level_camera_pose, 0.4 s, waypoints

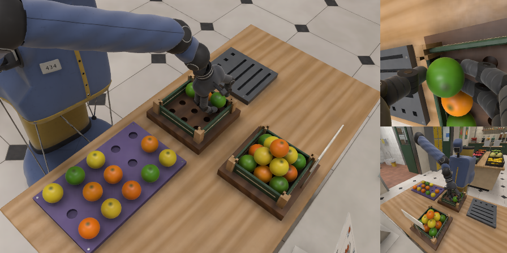R 169 865 838, 38 89 25, -73 46 -51, 44, tips 0 -33 176, 15 33 178, -15 34 178. Base. Camera 945, 6 77 63, 100 -8 0
R542716459538589525427546449044t500500500i500500500m500500500 B500500500

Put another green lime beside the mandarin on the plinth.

R543717459538589525426546450030t500512497i500489498m500490498
